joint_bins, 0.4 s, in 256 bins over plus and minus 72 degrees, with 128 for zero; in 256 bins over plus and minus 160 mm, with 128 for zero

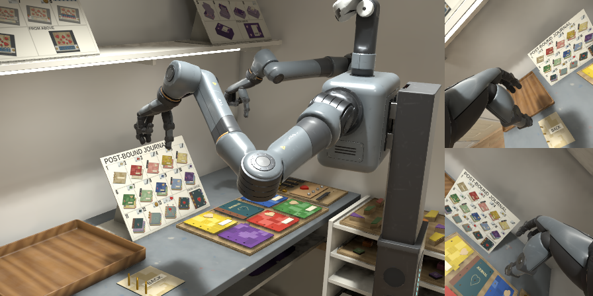R joints 52 91 -47 131 65 -67 64, 551 -246 390, 0 2 -100, 100 -3 0, 48, tips 17 2 124, 27 89 125, 6 44 75, -13 40 67. L joints 15 67 6 127 66 -86 27, 526 322 413, 1 -1 -100, -98 18 -1, 67, tips 17 -4 124, 27 -87 125, 6 -88 125, -13 -40 67. Torso joints 778. Base. Camera -268 1542 806, 42 -87 -27, -90 -44 3

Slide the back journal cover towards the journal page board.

114 120 114 125 100 141 140 115 128 133 128 128 124 128 128 128 127 128 128 127 112 121 131 121 131 143 97 99 128 119 128 127 136 128 128 139 128 128 128 128 125 128 128 128
